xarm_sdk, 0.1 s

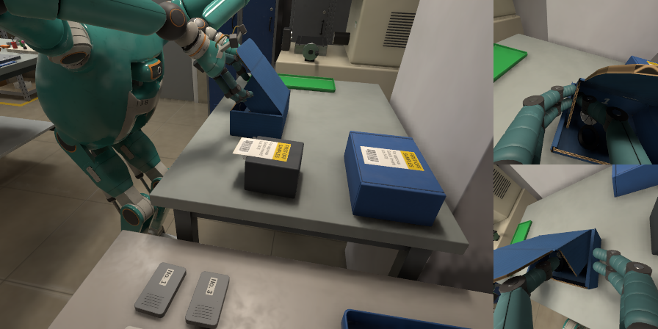R 533 -120 1002, 52 55 -65, 33 -83 -45, 50, tips 0 -34 145, 12 34 146, -12 34 147. L 517 98 986, 87 21 -45, 30 -94 15, 0, tips 0 6 145, 12 -7 145, -12 -11 147. Base. Camera 793 -833 1246, -27 80 -54, 94 34 3
right.set_servo_cartesian([533.1, -119.9, 1002.4, -145.7, -37.8, -1.3])
right.set_gripper_position(339)
right.move_thumb(0.0, -33.6, 145.5)
right.move_index(11.5, 33.5, 146.5)
right.move_middle(-11.5, 34.1, 146.7)
left.set_servo_cartesian([517.4, 97.9, 985.9, 161.7, -61.6, 34.1])
left.set_gripper_position(0)
left.move_thumb(0.0, 5.7, 144.7)
left.move_index(11.5, -6.8, 145.4)
left.move_middle(-11.5, -11.0, 146.8)
base.move(0.0, 0.0, 0.0)

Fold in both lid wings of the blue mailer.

right.set_servo_cartesian([537.6, -137.1, 1008.0, -142.9, -30.6, -0.3])
right.set_gripper_position(337)
right.move_index(11.5, 33.7, 146.9)
right.move_middle(-11.5, 33.8, 147.0)
left.set_servo_cartesian([518.1, 97.9, 985.2, 161.7, -61.7, 34.2])
left.move_thumb(0.0, -10.9, 135.7)
left.move_index(11.5, 10.6, 136.1)
left.move_middle(-11.5, 2.4, 141.3)
base.move(0.1, 0.0, 0.0)
